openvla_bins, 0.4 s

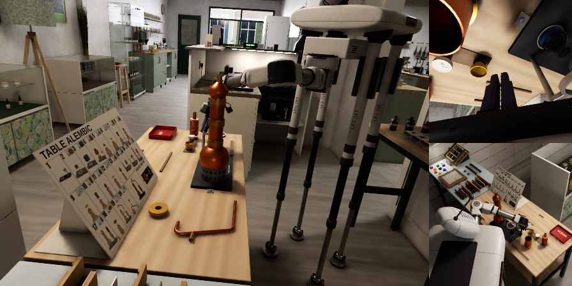R -48 -57 1279, -37 92 9, 59 31 -75, 4. Base. Camera 511, 6 -93 -35

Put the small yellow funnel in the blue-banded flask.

93 129 139 159 147 88 17 128 128 128
